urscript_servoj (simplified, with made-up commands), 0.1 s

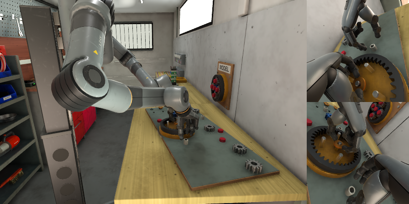R joints -23 50 -25 123 23 -41 14, 389 -250 913, -1 1 -100, 90 43 -1, 41, tips 17 16 124, 26 73 125, 6 73 125, -13 40 67. L joints 47 27 -90 97 26 -38 36, 425 -120 906, 0 0 -100, -43 90 0, 13, tips 17 -25 108, 26 -66 109, 6 -44 67, -13 -41 59. Torso joints 842. Base. Camera -19 -846 1278, 38 88 -29, 92 -40 -2
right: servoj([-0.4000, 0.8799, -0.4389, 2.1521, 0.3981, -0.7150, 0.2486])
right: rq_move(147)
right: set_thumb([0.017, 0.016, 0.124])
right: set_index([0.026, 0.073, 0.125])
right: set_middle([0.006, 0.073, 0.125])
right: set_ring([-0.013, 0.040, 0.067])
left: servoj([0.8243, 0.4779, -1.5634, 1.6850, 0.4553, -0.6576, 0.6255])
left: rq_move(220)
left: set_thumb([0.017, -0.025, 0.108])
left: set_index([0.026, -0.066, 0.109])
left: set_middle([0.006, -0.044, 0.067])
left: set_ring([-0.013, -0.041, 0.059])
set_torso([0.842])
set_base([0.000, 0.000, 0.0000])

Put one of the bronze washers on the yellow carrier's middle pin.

right: servoj([-0.3969, 0.8730, -0.4445, 2.1391, 0.3939, -0.7080, 0.2454])
right: rq_move(164)
right: set_thumb([0.017, 0.018, 0.123])
right: set_index([0.025, 0.071, 0.125])
right: set_middle([0.006, 0.070, 0.124])
left: servoj([0.8135, 0.4732, -1.5660, 1.6694, 0.4464, -0.6456, 0.6228])
left: rq_move(255)
left: set_thumb([0.018, -0.028, 0.107])
left: set_index([0.025, -0.060, 0.107])
left: set_middle([0.006, -0.044, 0.065])
left: set_ring([-0.013, -0.042, 0.058])
set_base([0.000, 0.000, 0.0001])
